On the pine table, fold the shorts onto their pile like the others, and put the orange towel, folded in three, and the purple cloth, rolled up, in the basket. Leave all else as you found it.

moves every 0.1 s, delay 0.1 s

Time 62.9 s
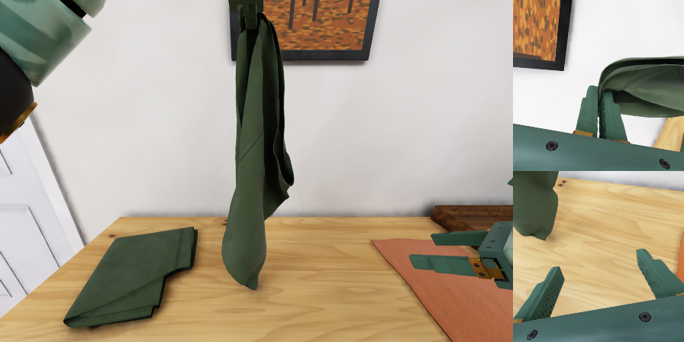C521 R575565315459562567585500552087e638549220 L496467357504537593498593463004e449498281 E500520

hold
hold
hold
hold
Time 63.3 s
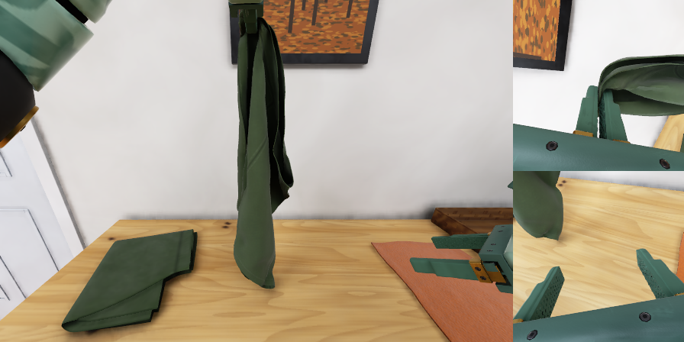C521 R575565315459562567585500552087e638550220 L496468357504537593498593463004e449498281 E500520

hold
hold
hold
hold
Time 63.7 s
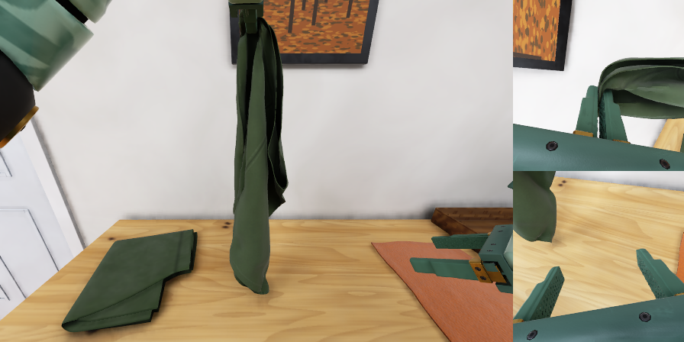C521 R575565315459562567585500552087e638550220 L496468357504537593498593463004e449498281 E500520

hold
hold
hold
hold
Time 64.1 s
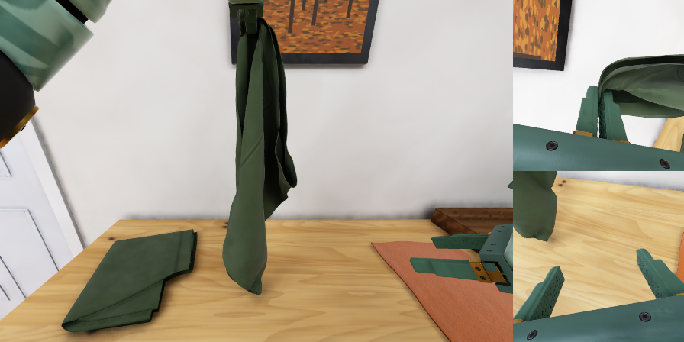C521 R575565315459562567585500552087e638550220 L496468357504537593498593463004e449498281 E500520

hold
hold
hold
hold
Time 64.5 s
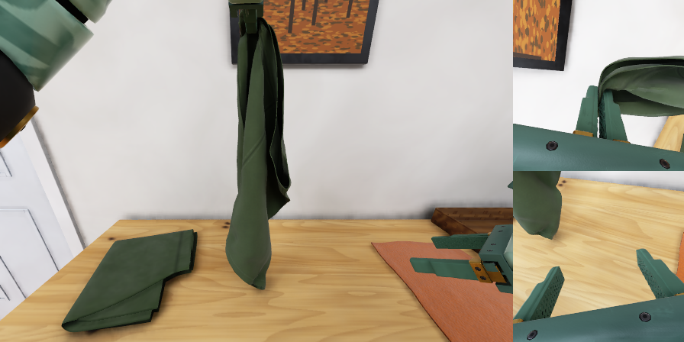C521 R575565315459562567585500552087e638550220 L496468357504537593498593463004e449498281 E500520

hold
hold
hold
hold
